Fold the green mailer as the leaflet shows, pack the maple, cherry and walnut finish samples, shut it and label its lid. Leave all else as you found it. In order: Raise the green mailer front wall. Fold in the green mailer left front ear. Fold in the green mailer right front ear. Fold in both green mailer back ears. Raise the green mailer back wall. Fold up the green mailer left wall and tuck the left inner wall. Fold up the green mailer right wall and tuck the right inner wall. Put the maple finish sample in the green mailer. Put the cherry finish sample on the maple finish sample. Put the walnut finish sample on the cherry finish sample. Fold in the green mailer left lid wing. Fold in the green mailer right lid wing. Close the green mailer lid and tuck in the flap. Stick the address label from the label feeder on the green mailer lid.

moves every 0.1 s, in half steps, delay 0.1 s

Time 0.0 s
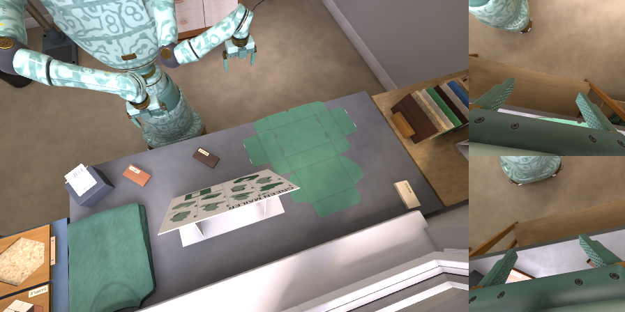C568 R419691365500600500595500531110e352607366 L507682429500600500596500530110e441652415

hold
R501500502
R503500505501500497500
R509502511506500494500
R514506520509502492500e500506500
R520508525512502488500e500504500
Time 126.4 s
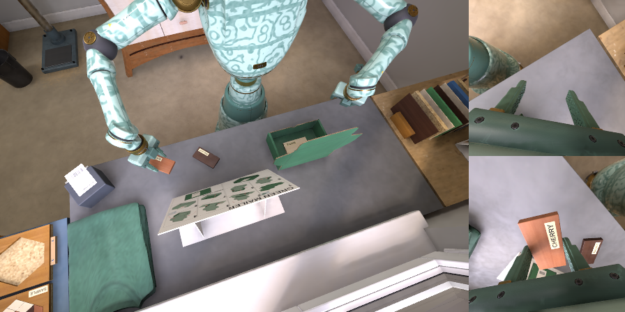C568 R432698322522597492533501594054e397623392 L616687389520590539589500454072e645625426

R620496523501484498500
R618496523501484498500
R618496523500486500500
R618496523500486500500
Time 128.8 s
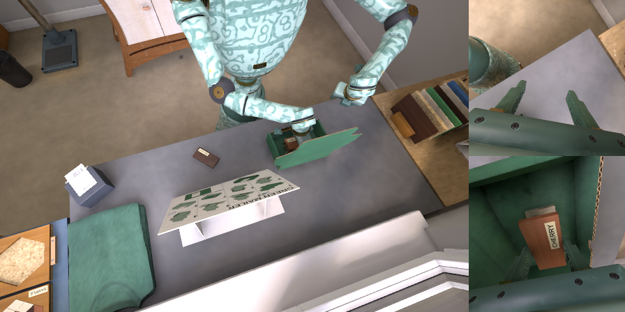C568 R572708350523597507471500596054e491649372 L616687388520590539589500454072e645625426

R496528501
R498514499
R498506499
hold
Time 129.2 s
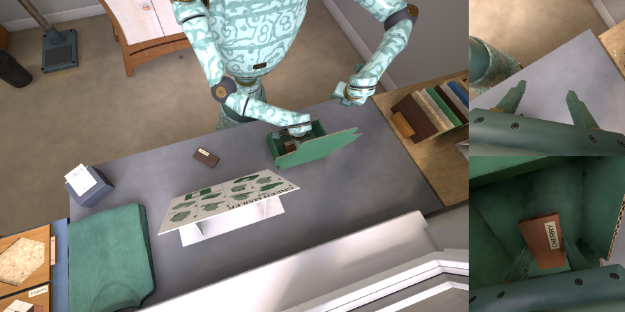C568 R571715350523597507471500596054e492651373 L616687389520590539589500454072e645625427

hold
R498500501500500500512
hold
R500500500
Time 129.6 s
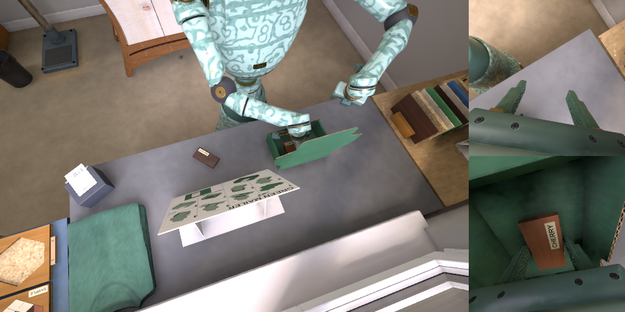C568 R571715350524597507471500596066e492651373 L616687389520590539589500454072e645625427

hold
R502496501500500500506
R499494502
R499492502
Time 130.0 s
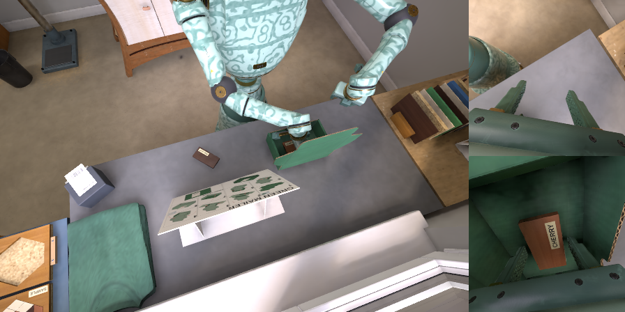C568 R571715350523597507471500596072e492651373 L616687389520590539589500454072e645625426

R500494500
R500486500
R500474500
R494450500500502500500
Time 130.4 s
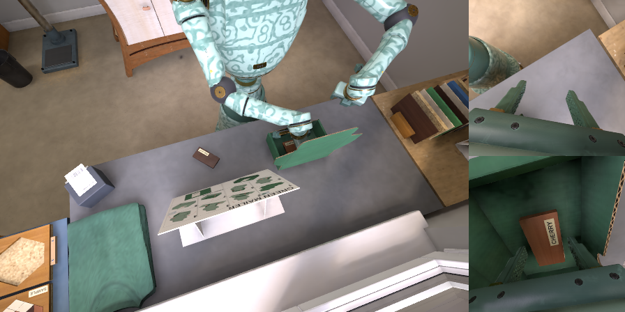C568 R571712350524597507471500596072e492651373 L616687389520590539589500454072e645625426

R485422500500504500500
R458422494500510500518
R418452488502518501500
R391480487502524501500
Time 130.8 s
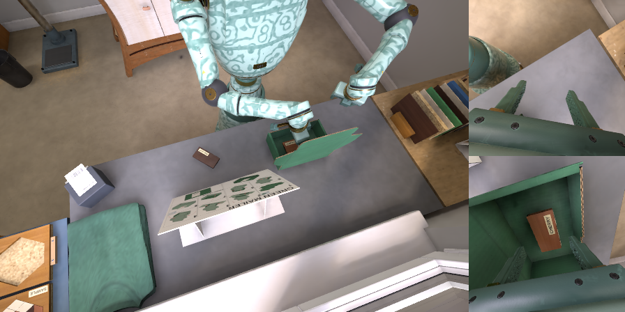C568 R565697349524597505477501597090e485649368 L616687389520590539589501454072e645625426

R381496486502528501500
R379500485502528501500
R379502487501528502500e389506515
R379504487501528502500
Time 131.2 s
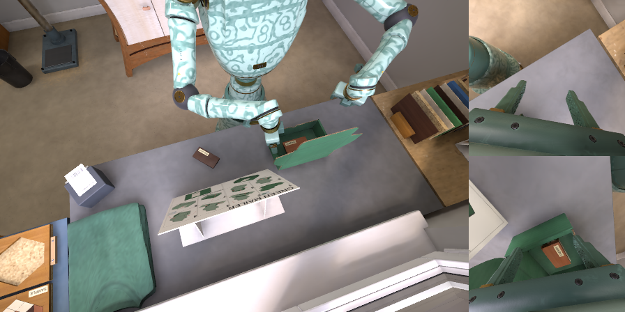C568 R539696345525597500497501600090e460651367 L616687389520590539589501454072e645625427

R377504485502528501500
R377502485502528501500
R379502485500528500500
R379502485500530500500
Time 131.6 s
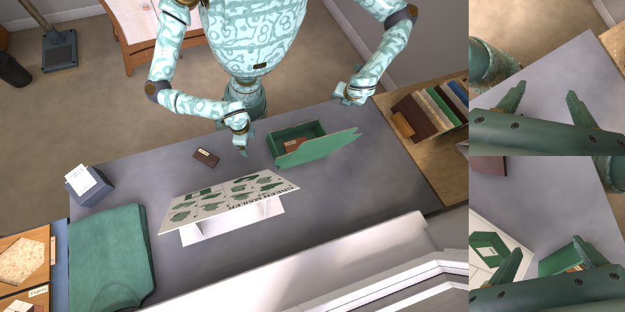C568 R512697341524597495519500598090e435649372 L616687389520590539589501454072e645625427

R379502485502528501500
R381502486502528501500
R384502484499528502500
R398502486499524502500e440460541
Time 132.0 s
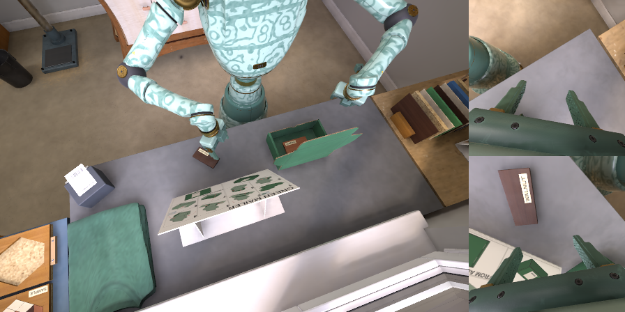C568 R489697338523597491538500593090e414641381 L616687389520590539589500454072e645625427

R421502491500518500500e457468531
R452500494500510500500e473478519
R480500498
hold
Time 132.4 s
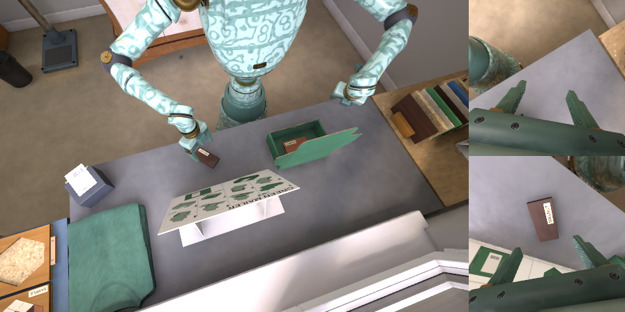C568 R471698335521597487550500586090e404634388 L616687389520590539589500454072e645625427

hold
R500498500
R500510500500502500490
R502530501
R502550501
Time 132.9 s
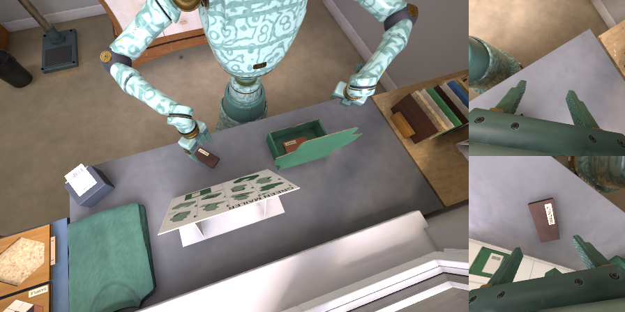C568 R470699335521597487551500586081e404634388 L616687389520590539589500454072e645625427

R502564501
R502562501
R501550502
R499538502
